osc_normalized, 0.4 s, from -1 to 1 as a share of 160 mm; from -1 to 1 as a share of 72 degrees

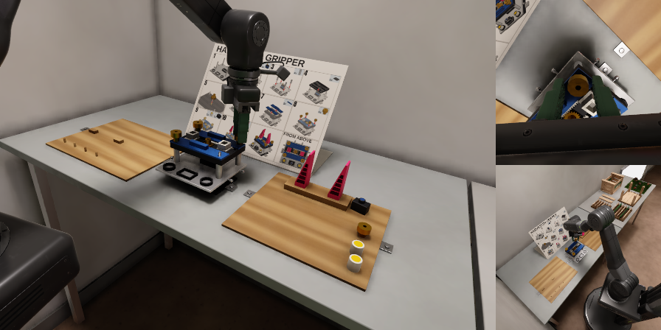R 535 -267 111, 0 0 -100, -84 -55 0, 34. Base. Camera -116 -477 399, 85 24 -47, 31 -95 7

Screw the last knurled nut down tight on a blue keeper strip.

[-0.002, 0.003, -0.002, 0.001, 0.000, 0.447, 0.39, 0.000, 0.000, 0.000]
